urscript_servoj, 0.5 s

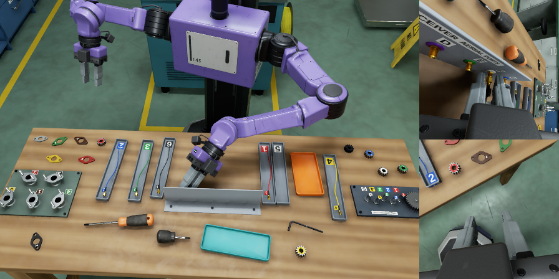R joints 129 86 82 128 -43 -119 83, 419 -329 153, 37 0 -93, 0 -100 0, 38. L joints 95 48 80 109 -126 -50 134, 640 103 41, 79 -33 -53, 21 -66 72, 15. Torso joints 564. Base. Camera 1127 358 950, -59 -22 -78, -34 94 0
servoj([2.2522, 1.4947, 1.4364, 2.2338, -0.7450, -2.0830, 1.4532]) # right
rq_move(152) # right
servoj([1.6494, 0.8433, 1.3990, 1.8941, -2.1959, -0.8645, 2.3335]) # left
rq_move(216) # left
set_torso([0.564])
set_base([0.000, 0.000, 0.0000])

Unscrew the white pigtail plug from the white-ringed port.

servoj([2.2509, 1.4955, 1.4363, 2.2348, -0.7469, -2.0809, 1.4519]) # right
servoj([1.8937, 0.1100, 1.1184, 1.2938, -1.2776, -1.9764, 1.9026]) # left
set_base([0.000, 0.000, -0.0001])
